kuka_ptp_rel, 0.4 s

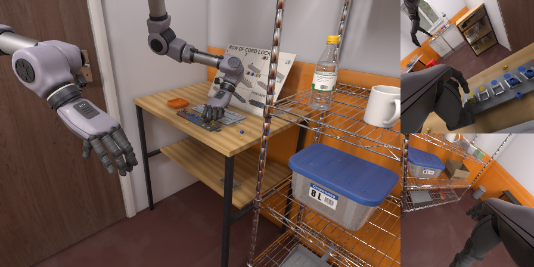R joints -58 0 137 0 -42 0, 167 -270 969, 0 0 -100, 100 0 0, 96, tips 15 -12 123, 26 105 124, 5 106 125, -16 106 122, -40 102 103. L joints -12 18 92 56 -96 -112, 232 282 826, -4 -6 -100, 36 93 -7, 8, tips 15 -30 108, 22 -63 109, 5 -43 74, -11 -40 66, -27 -38 59. Torso joints 638. Base. Camera 524 -649 1273, -31 83 -45, 94 34 -1

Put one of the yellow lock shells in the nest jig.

R: PTP_REL {A1 0.09, A2 -0.09, A3 0.00, A4 0.03, A5 -0.07, A6 -0.10}
L: PTP_REL {A1 1.20, A2 -0.36, A3 -2.81, A4 0.08, A5 0.08, A6 -1.50}
L: GRIP(8.2)
